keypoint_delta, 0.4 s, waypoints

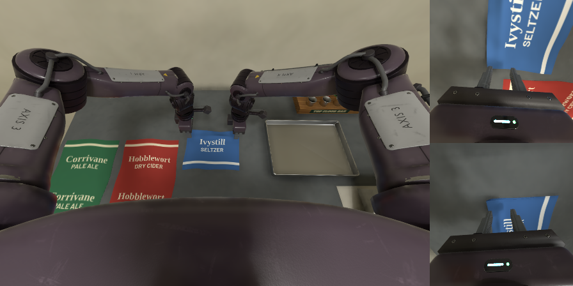R 96 663 404, 0 100 0, -2 0 -100, 40. L -114 662 409, 0 100 0, -2 0 -100, 39. Base. Head 0 62. Camera 729, 0 89 47, 100 0 0

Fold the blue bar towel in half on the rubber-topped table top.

R499491502500500494500499503 L500491501500500499500500499 B500500500 E501500
